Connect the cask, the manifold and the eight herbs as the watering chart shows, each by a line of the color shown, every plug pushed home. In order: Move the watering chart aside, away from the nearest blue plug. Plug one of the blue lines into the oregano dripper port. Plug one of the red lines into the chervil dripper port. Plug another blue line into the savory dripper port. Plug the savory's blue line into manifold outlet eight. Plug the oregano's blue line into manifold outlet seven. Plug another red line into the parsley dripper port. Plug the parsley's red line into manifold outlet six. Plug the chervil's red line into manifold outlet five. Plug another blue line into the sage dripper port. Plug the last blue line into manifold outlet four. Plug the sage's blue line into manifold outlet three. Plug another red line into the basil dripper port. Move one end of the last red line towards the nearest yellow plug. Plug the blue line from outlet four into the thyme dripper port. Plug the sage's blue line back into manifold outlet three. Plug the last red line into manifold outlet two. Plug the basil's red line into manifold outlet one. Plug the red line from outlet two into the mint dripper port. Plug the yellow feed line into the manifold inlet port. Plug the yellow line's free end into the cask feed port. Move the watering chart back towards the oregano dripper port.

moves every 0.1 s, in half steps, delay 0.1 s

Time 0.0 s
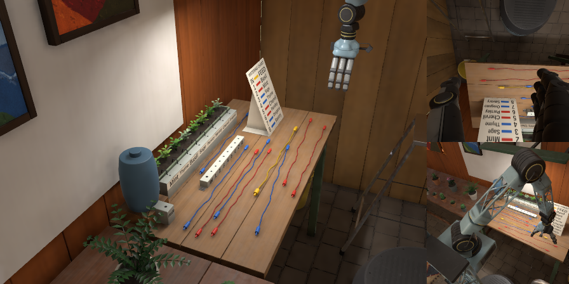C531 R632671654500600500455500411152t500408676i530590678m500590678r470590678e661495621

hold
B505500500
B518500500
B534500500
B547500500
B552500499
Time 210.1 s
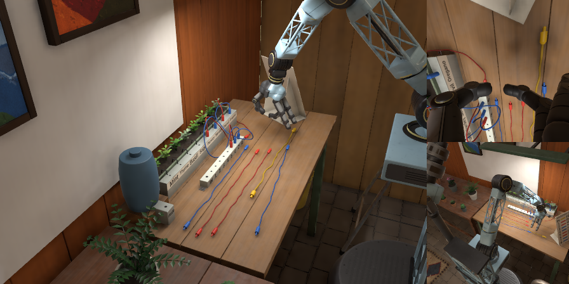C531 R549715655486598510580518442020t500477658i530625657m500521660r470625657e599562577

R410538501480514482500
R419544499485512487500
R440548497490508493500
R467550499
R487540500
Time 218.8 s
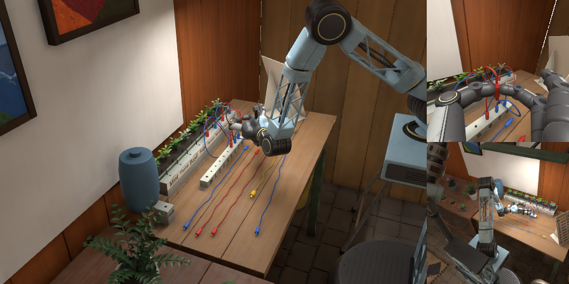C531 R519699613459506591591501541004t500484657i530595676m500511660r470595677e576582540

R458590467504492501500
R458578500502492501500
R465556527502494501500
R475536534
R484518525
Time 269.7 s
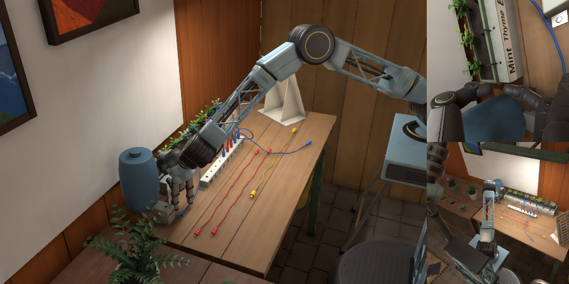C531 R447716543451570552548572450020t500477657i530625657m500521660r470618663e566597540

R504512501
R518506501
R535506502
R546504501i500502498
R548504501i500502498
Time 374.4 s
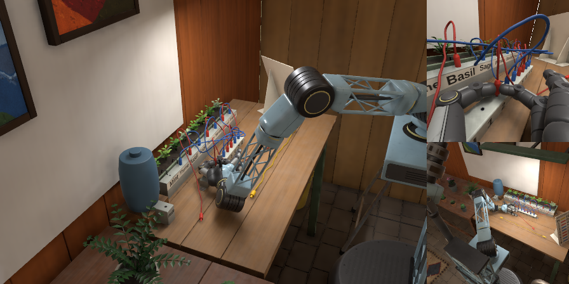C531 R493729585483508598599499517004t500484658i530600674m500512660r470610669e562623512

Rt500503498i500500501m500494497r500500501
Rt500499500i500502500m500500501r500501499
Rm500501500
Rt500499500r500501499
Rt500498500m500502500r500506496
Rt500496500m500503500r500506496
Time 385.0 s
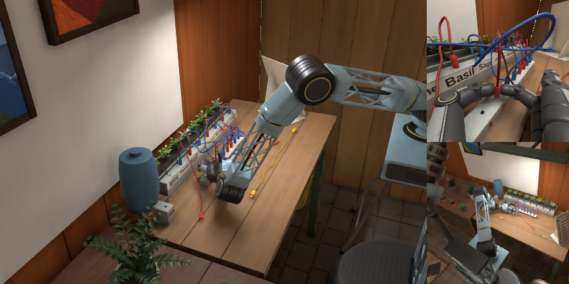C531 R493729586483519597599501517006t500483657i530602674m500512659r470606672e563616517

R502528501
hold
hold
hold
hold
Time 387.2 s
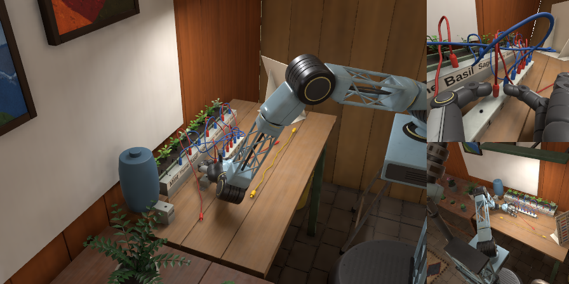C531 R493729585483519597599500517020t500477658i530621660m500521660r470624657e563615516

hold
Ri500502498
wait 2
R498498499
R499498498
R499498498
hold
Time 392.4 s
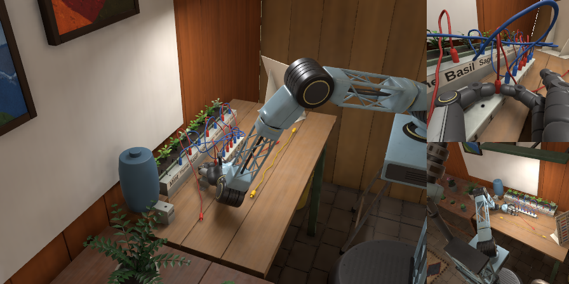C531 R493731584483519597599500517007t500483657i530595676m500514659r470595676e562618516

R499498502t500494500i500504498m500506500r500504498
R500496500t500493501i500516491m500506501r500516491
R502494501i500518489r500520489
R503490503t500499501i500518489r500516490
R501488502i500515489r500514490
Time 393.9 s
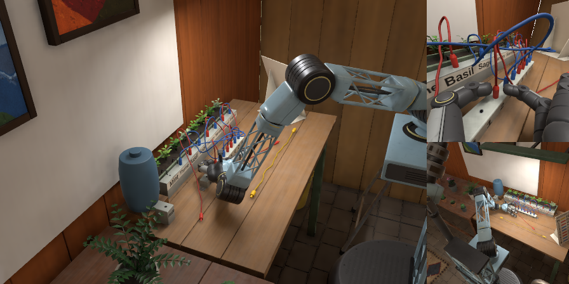C531 R493729585483519597599500517019t500477658i530624658m500520659r470625657e563615517

hold
R499498502
R501498498
R505494476494500498500
R511488449489502495500e516468488
R514482425476504489500e523442499
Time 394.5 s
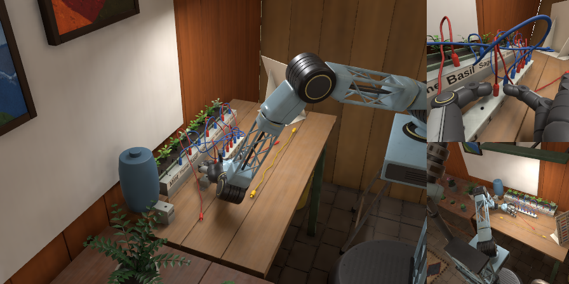C531 R494728582483522596599500517019t500477658i530625657m500520660r470625657e563614517

R515482415461506482500
R511478414452508480500
R508478415446512478500
R495480419443514481500
R483480424440514484500
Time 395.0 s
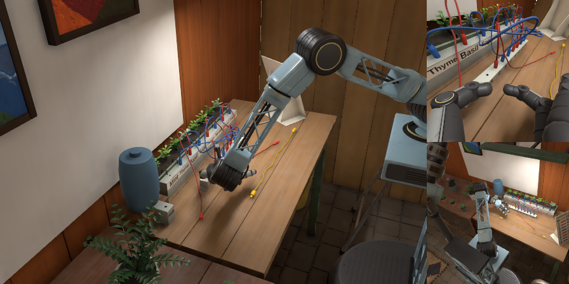C531 R497724560495556583599490513019t500477658i530625657m500520660r470625657e569596523

R473486428439514488500
R469492428438514492500
R467498428436516498500
R464498425437516502500
R462498422438514507500
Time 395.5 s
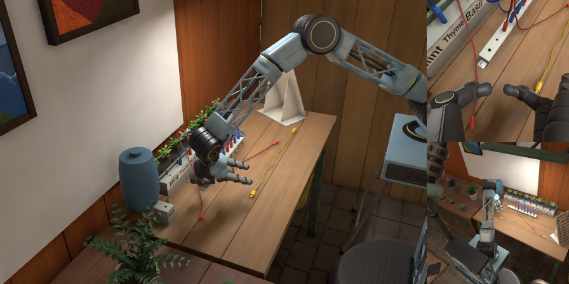C531 R490722539507590543599489506019t500477658i530625657m500520660r470625657e570590543

R460502417439512509500
R461510420445510511500e491528587
R463520427455508512500e484548591
R475534451471506508500e482550568
R488542478484502504500e484540535
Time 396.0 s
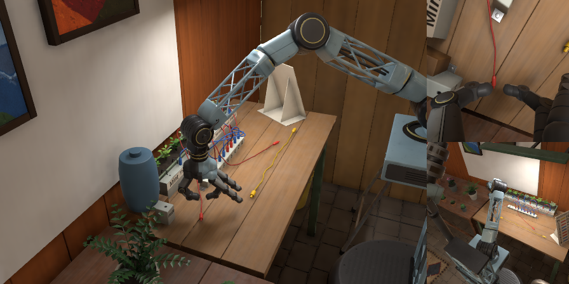C531 R480725518502600501600498500019t500477658i530625657m500520660r470625657e568596562

R496532493
R498514499496500501500
hold
hold
hold
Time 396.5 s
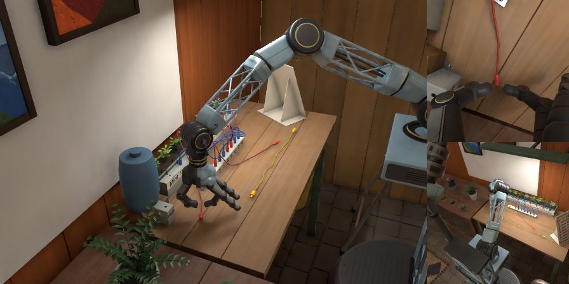C531 R479730517501600496600499499019t500477658i530625657m500520660r470625657e566601567

hold
hold
R501524498
R501548496500498500500
R501554496
R500538500
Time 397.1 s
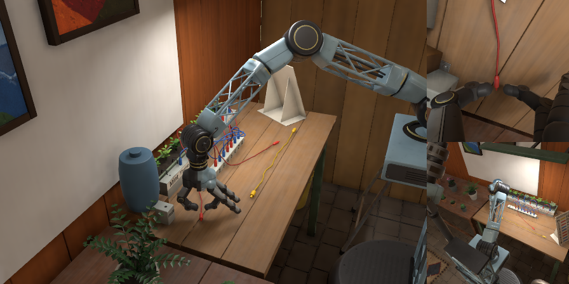C531 R479735516501600496600499500019t500477658i530625657m500520660r470625657e565604567

R502524501
R499520502
R500514500
hold
hold
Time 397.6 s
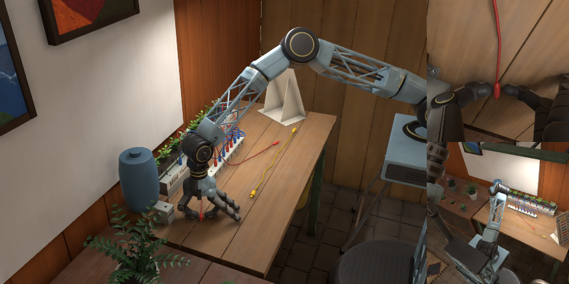C531 R479741516501600496600499500019t500478657i530625657m500520659r470625657e563608566

Rt500503501m500497501
Rt500504501m500496501
hold
Rt500504500m500495500
Rm500495500
Rt500503500m500495500
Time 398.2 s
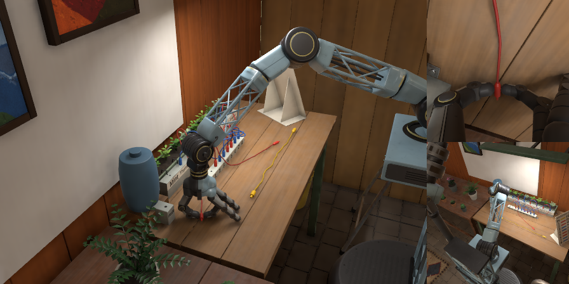C531 R479741516500600496600500500011t500481658i530625657m500516660r470625657e563608566

Rt500501499i500499501m500497498
Rt500506496i500496503m500489493r500496503
Rt500511493i500493506m500482488r500493506
Rt500512493i500493506m500481488r500493506
Rt500512494i500492506m500480489r500492506
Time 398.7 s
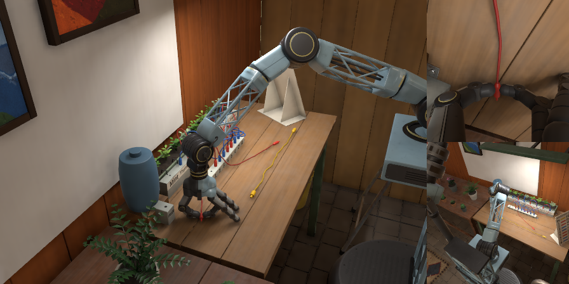C531 R479741516501600496600499500006t500483656i530622659m500512658r470621660e563608566

Rt500512494i500492506r500492506
Ri500492506r500492506
Rt500513493i500492506m500480488r500492506
hold
hold
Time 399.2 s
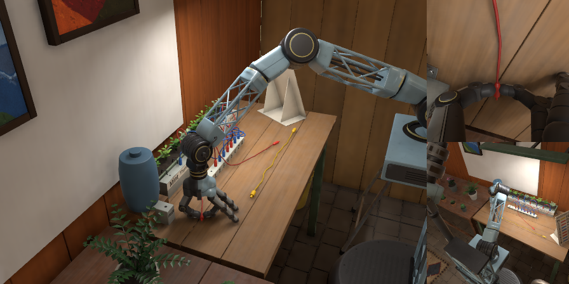C531 R480741516502600496600498500004t500484657i530618663m500512659r470616665e563609566

R498500501i500492506r500492505
R498494501
R499484502t500512493i500492506r500492505
R500476500i500492505r500492505
R500466500i500492505r500492505
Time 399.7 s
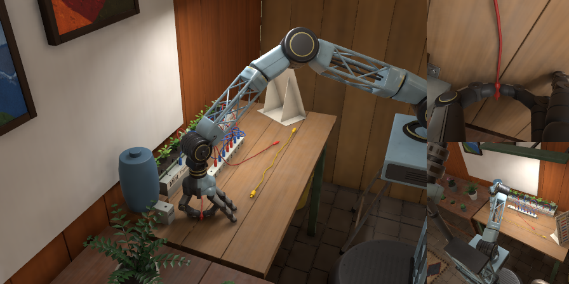C531 R479740516502600496600498500004t500484657i530612667m500512659r470609669e563608566

R500456500i500493504r500492504
R500462500i500493504
R500480500r500496502
Ri500496502r500495502
hold
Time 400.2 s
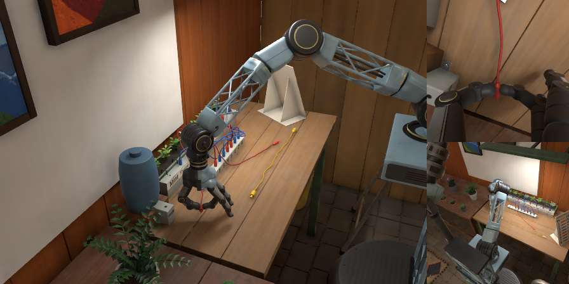C531 R479732516501600496600499500004t500484657i530601674m500512659r470599675e566603567

Ri500497501
R502484501504500499500e503486482
R501460502513500500500i500497501
R502442509527500502500
R502444528541502502500
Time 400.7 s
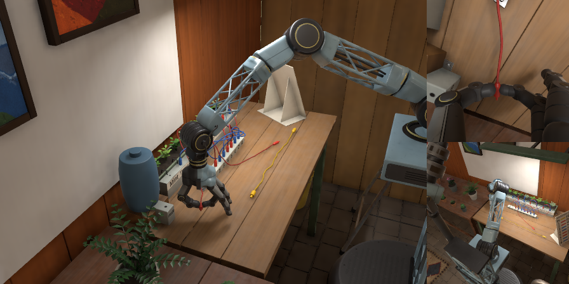C531 R479728516501600500600499500004t500484657i530597676m500512659r470595676e566600564

R502456542552502501500
R505474556559504499500
R507488560563504500500
R507494560563504500500
R507492560563502500500
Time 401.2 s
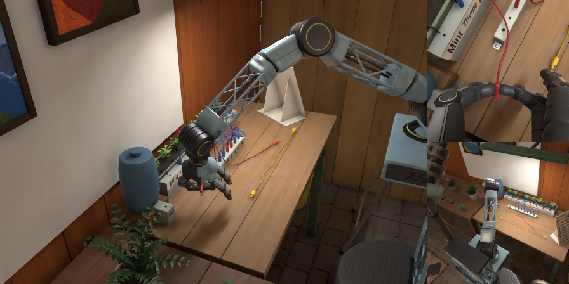C531 R481719529502591541600499498004t500484657i530596676m500512659r470594676e568595544

R509492561563504500500
R513492562563504500500
R514492560561504499500
R515492563561504497500
R516496567561504497500
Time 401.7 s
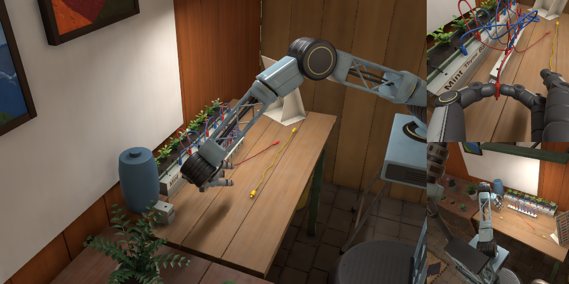C531 R483716545504559581600500495004t500484657i530596676m500512659r470594676e565605526

R515506571561502497500
R515516575559502497500e480596455
R513528575553502497500
R511536570544502498500
R509536563530502498500
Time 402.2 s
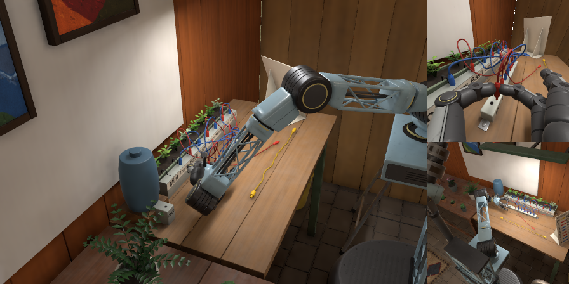C531 R487717564508514599600500492004t500484657i530596676m500512659r470594676e560625516

R506532552515500498500
R502520534
R504508516502500501500
hold
hold
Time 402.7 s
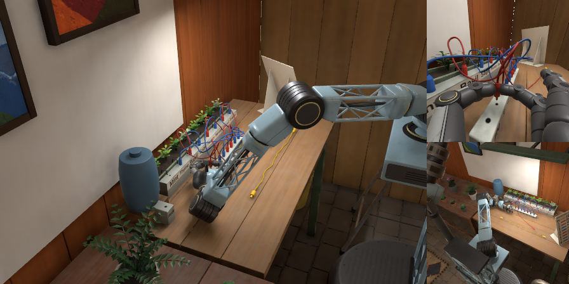C531 R488723575509500600600500491004t500484657i530596676m500512659r470594676e558636517

R500500500
hold
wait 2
R499510502
R499518502
R499518502
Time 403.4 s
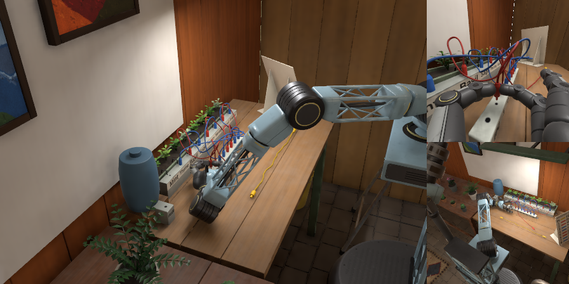C531 R488724575509500600600500491004t500484657i530596676m500512659r470594676e558636517

R501510502
R501506504
R501508504
R499508502
R500508500
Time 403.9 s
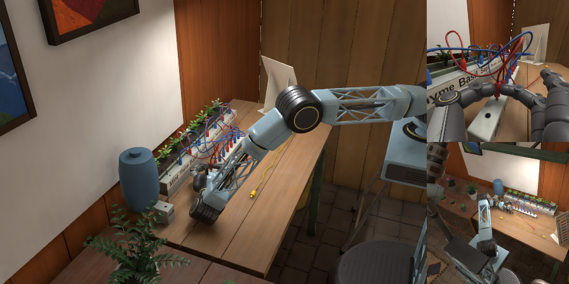C531 R488727575509500600600500491004t500484657i530596676m500512659r470594676e557639518

R500506500
R500508500
hold
hold
Ri500499500m500479486
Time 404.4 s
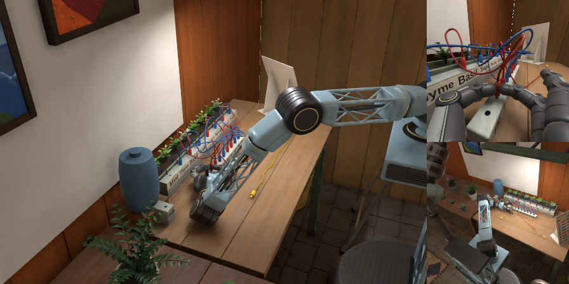C531 R489728575509500600600500491004t500484657i530596676m500512660r470594676e557640518

hold
hold
R500506500
R499512502
R499516502
R499518502
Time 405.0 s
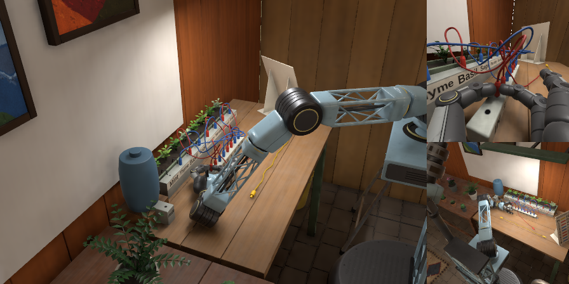C531 R488729575509499600600501491004t500484657i530594676m500512660r470594676e557641518

R500522500
R499522502
hold
hold
hold
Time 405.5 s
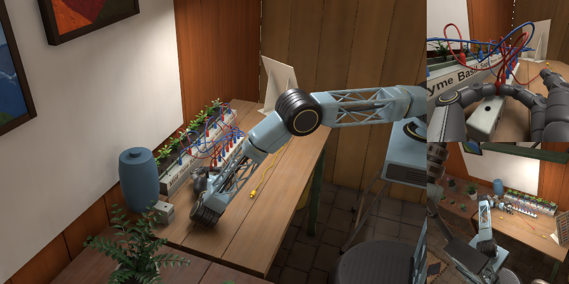C531 R488731575509501600600501491004t500485657i530595676m500512660r470594676e557642518

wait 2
R499508502t500506497m500489494
R499502502t500501500m500499500
R501500502t500499500m500501500
R501500498
R499496477500496500500t500498500m500501500
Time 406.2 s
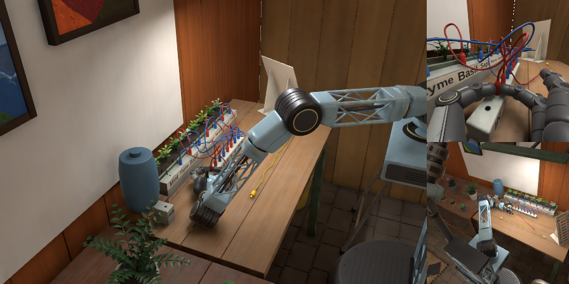C531 R488730575509501600600500491006t500484657i530595676m500513660r470594676e557641518

R498490449494488498500
R498478422487478494500t500495500i500506498m500506500r500506497
R504472416480470490500t500494500i500515492m500507500r500516491e530402461
R517462436479468487500t500496501i500517491r500517491
R530458461479470486500i500516490r500516490
